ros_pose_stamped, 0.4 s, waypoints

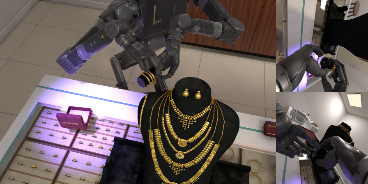R 424 -299 268, 48 12 -87, 84 22 50, 38, tips 15 20 124, 24 72 125, 6 72 125, -10 43 56, -22 42 51. L 415 -259 264, 27 -96 -1, -48 -15 87, 53, tips 15 -15 124, 24 -83 125, 6 -82 125, -10 -40 65, -21 -39 59. Camera 1152 -802 1111, -58 35 -73, 51 86 1
right_pose: {position: {x: 0.4239, y: -0.2991, z: 0.2680}, orientation: {x: 0.590, y: 0.765, z: 0.204, w: 0.160}}
right_gripper: {position: 0.0376}
right_thumb: {thumb_x: 0.0152, thumb_y: 0.0198, thumb_z: 0.1243}
right_index: {index_x: 0.0240, index_y: 0.0723, index_z: 0.1251}
right_middle: {middle_x: 0.0060, middle_y: 0.0724, middle_z: 0.1251}
right_ring: {ring_x: -0.0098, ring_y: 0.0430, ring_z: 0.0556}
right_little: {little_x: -0.0217, little_y: 0.0416, little_z: 0.0511}
left_pose: {position: {x: 0.4147, y: -0.2587, z: 0.2645}, orientation: {x: 0.706, y: -0.090, z: 0.272, w: 0.647}}
left_gripper: {position: 0.0529}
left_thumb: {thumb_x: 0.0154, thumb_y: -0.0149, thumb_z: 0.1243}
left_index: {index_x: 0.0236, index_y: -0.0832, index_z: 0.1252}
left_middle: {middle_x: 0.0063, middle_y: -0.0824, middle_z: 0.1248}
left_ring: {ring_x: -0.0100, ring_y: -0.0402, ring_z: 0.0651}
left_little: {little_x: -0.0212, little_y: -0.0389, little_z: 0.0591}

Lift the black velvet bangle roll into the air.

right_pose: {position: {x: 0.4237, y: -0.2989, z: 0.2682}, orientation: {x: 0.590, y: 0.765, z: 0.204, w: 0.160}}
right_gripper: {position: 0.0227}
right_thumb: {thumb_x: 0.0180, thumb_y: 0.0513, thumb_z: 0.1146}
right_index: {index_x: 0.0224, index_y: 0.0569, index_z: 0.1212}
right_middle: {middle_x: 0.0055, middle_y: 0.0570, middle_z: 0.1200}
right_ring: {ring_x: -0.0099, ring_y: 0.0433, ring_z: 0.0552}
right_little: {little_x: -0.0210, little_y: 0.0408, little_z: 0.0519}
left_pose: {position: {x: 0.4191, y: -0.2771, z: 0.2646}, orientation: {x: 0.707, y: -0.090, z: 0.271, w: 0.647}}
left_gripper: {position: 0.0594}
left_thumb: {thumb_x: 0.0148, thumb_y: -0.0091, thumb_z: 0.1241}
left_index: {index_x: 0.0236, index_y: -0.0834, index_z: 0.1254}
left_middle: {middle_x: 0.0062, middle_y: -0.0838, middle_z: 0.1256}
left_ring: {ring_x: -0.0100, ring_y: -0.0402, ring_z: 0.0660}
left_little: {little_x: -0.0213, little_y: -0.0389, little_z: 0.0594}
